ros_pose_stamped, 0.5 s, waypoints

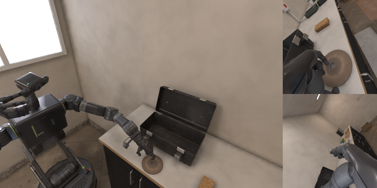R 338 -76 519, 24 96 11, 97 -25 6, 96, tips 15 -12 123, 21 106 124, 4 106 125, -13 107 122, -28 104 102. L 723 283 46, 2 0 -100, -96 -28 -2, 42, tips 16 -8 117, 15 -85 118, 6 -44 75, -10 -41 66, -21 -39 59. Camera 1049 -205 885, -51 67 -54, 79 61 1
right_pose: {position: {x: 0.3383, y: -0.0760, z: 0.5188}, orientation: {x: -0.514, y: -0.425, z: -0.601, w: 0.440}}
right_gripper: {position: 0.0960}
right_thumb: {thumb_x: 0.0149, thumb_y: -0.0120, thumb_z: 0.1231}
right_index: {index_x: 0.0211, index_y: 0.1056, index_z: 0.1242}
right_middle: {middle_x: 0.0039, middle_y: 0.1063, middle_z: 0.1253}
right_ring: {ring_x: -0.0126, ring_y: 0.1067, ring_z: 0.1216}
right_little: {little_x: -0.0282, little_y: 0.1043, little_z: 0.1022}
left_pose: {position: {x: 0.7234, y: 0.2828, z: 0.0460}, orientation: {x: -0.801, y: 0.599, z: -0.005, w: 0.006}}
left_gripper: {position: 0.0416}
left_thumb: {thumb_x: 0.0155, thumb_y: -0.0081, thumb_z: 0.1170}
left_index: {index_x: 0.0150, index_y: -0.0853, index_z: 0.1178}
left_middle: {middle_x: 0.0062, middle_y: -0.0440, middle_z: 0.0747}
left_ring: {ring_x: -0.0098, ring_y: -0.0406, ring_z: 0.0663}
left_little: {little_x: -0.0214, little_y: -0.0392, little_z: 0.0594}

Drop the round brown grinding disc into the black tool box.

right_pose: {position: {x: 0.3383, y: -0.0761, z: 0.5186}, orientation: {x: -0.514, y: -0.425, z: -0.601, w: 0.440}}
left_pose: {position: {x: 0.7277, y: 0.2837, z: 0.0073}, orientation: {x: -0.801, y: 0.599, z: -0.009, w: 0.004}}
left_thumb: {thumb_x: 0.0154, thumb_y: -0.0080, thumb_z: 0.1170}
left_index: {index_x: 0.0150, index_y: -0.0854, index_z: 0.1184}
left_middle: {middle_x: 0.0062, middle_y: -0.0440, middle_z: 0.0748}
left_ring: {ring_x: -0.0098, ring_y: -0.0405, ring_z: 0.0666}
left_little: {little_x: -0.0212, little_y: -0.0393, little_z: 0.0597}
